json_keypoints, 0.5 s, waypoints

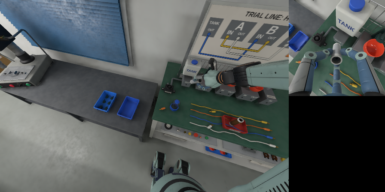R 534 43 181, 49 35 -80, 19 -94 -30, 22, tips 0 -20 146, 16 9 146, -16 9 146. Base. Camera 43 231 647, 51 17 -84, 31 -95 0
{"arm": {"points": [475.3, 0.4, 276.8, 530.0, 62.3, 187.3, 537.7, 23.4, 174.8], "thumb": [0.0, -19.7, 146.1], "index": [15.8, 9.0, 146.0], "middle": [-16.0, 9.0, 146.0]}, "base": [0.0, 0.0, 0.000]}

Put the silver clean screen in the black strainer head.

{"arm": {"points": [539.6, 169.0, 288.0, 542.5, 189.2, 169.0, 550.8, 163.8, 167.9], "thumb": [0.0, -7.8, 140.8], "index": [1.4, 1.0, 138.1], "middle": [-1.6, 0.9, 138.1]}, "base": [0.0, -0.1, 0.000]}
